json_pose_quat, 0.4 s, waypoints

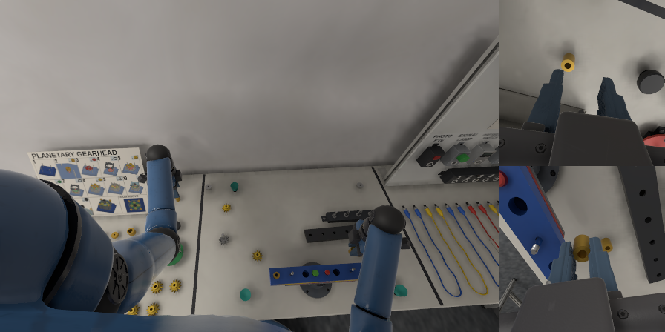R 449 -226 150, 0 0 -100, 98 19 0, 18. L 482 479 104, 0 -1 -100, -87 -50 0, 40. Base. Camera 102 25 908, 59 20 -78, 32 -95 0
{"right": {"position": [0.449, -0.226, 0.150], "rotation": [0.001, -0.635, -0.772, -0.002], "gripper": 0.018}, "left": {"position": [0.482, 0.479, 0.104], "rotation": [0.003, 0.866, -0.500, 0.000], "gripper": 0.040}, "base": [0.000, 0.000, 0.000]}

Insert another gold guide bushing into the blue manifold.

{"right": {"position": [0.414, -0.277, 0.148], "rotation": [0.001, -0.567, -0.824, 0.001], "gripper": 0.009}, "left": {"position": [0.493, 0.501, 0.081], "rotation": [-0.001, 0.896, -0.445, 0.000]}}
